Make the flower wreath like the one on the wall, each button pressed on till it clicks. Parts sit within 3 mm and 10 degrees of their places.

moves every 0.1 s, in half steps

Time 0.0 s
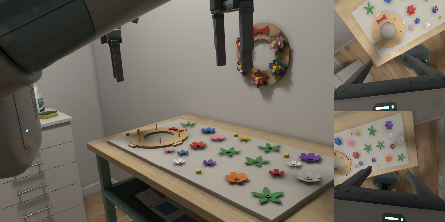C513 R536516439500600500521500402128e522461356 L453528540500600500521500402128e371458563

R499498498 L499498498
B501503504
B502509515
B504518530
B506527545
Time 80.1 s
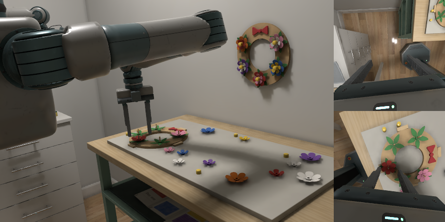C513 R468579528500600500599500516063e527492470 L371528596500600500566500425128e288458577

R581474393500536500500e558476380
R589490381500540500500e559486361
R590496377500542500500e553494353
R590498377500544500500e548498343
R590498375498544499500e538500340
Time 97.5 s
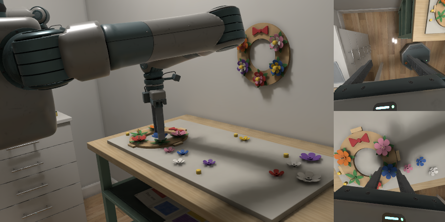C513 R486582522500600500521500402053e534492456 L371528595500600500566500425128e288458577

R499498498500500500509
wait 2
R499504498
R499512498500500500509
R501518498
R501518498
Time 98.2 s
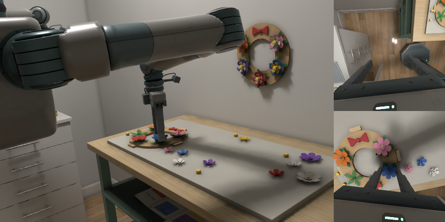C513 R485584522500600499521499402054e534493456 L371528595500600500566500425128e288458577

R501514498
R499506498502500501510
R499502498502500501509
hold
hold
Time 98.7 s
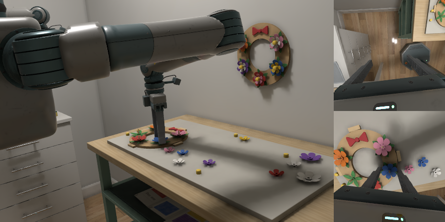C513 R485585522500600500521500402063e534495456 L371528595500600500566500425128e288458577

hold
hold
R501482498
R506466495
R531450482501502498500e509464471
R559444464501504498500e517462443
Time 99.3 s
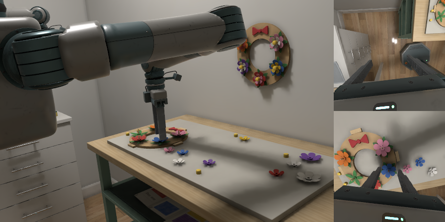C513 R488580521500600500521500402063e534492455 L371528595500600500566500425128e288458577

R592456446500508500500e527468410
R612474434500510500500e531484390
R625488427500512500500e529496383
R630496424500512500500e523500384
R630498423500512500500
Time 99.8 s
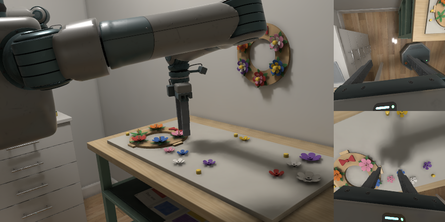C513 R510576509500600500514500401063e540488434 L371528595500600500566500425128e288458577

R630498423500510500500
R630498423500510500500
R630498423498510499500
R630500423498512499500e502506413
R630500424499512498500e499504422
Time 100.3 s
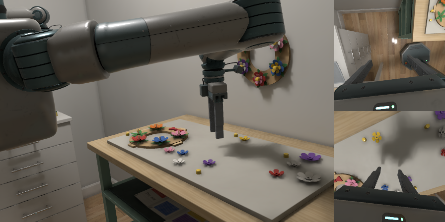C513 R536576495499600500507500400063e542490413 L371528595500600500566500425128e288459576

R630498424501512498500e496500430
R630500424501512498500
R630498423501512498500
R630498423501512498500
R630498423499512498500
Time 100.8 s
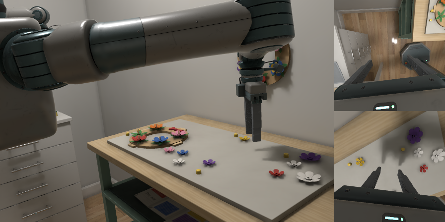C513 R561576480500600500499500400063e541491400 L371528595500600500566500425128e288458577

R630498424498512499500
R630498424498512499500
R629502426501510498500e500508494
R620514430501510498500
R605528438501510498500
